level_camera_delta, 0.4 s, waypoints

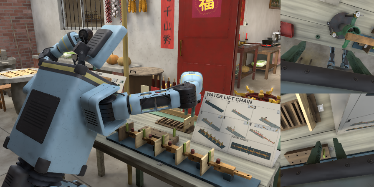R 272 513 1302, 0 100 0, 76 0 -65, 32. L -341 281 1561, 0 100 0, 77 0 -64, 110. Base. Camera 648, -1 29 96, 100 2 0

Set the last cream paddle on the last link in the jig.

R519514595500500500500 L500500500 B500500500
